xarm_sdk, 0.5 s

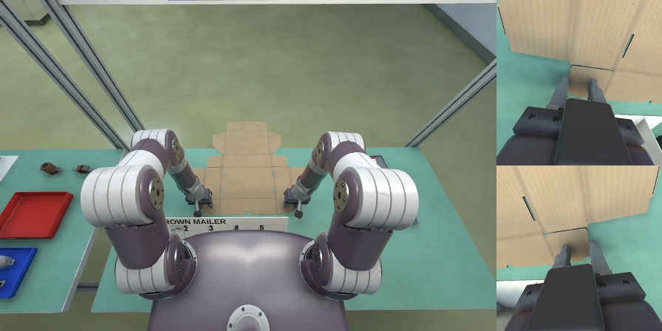R 340 -188 15, 1 11 -99, 1 -99 -11, 38. L 338 190 15, 0 -11 -99, 1 -99 11, 39. Base. Head 0 58. Camera 11 0 880, 53 0 -85, 0 -100 0
right.set_servo_cartesian([340.1, -187.8, 15.4, -173.8, -0.6, 0.6])
right.set_gripper_position(348)
left.set_servo_cartesian([338.2, 189.8, 15.2, 173.8, -0.1, 0.9])
left.set_gripper_position(349)
base.move(0.0, 0.0, 0.0)
head.move(0.1, 58.1)

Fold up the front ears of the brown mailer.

right.set_servo_cartesian([340.0, -181.3, 23.3, -178.7, -1.1, 0.6])
right.set_gripper_position(323)
left.set_servo_cartesian([337.8, 184.0, 23.3, 178.5, 0.0, 0.7])
left.set_gripper_position(324)
head.move(0.0, 58.0)
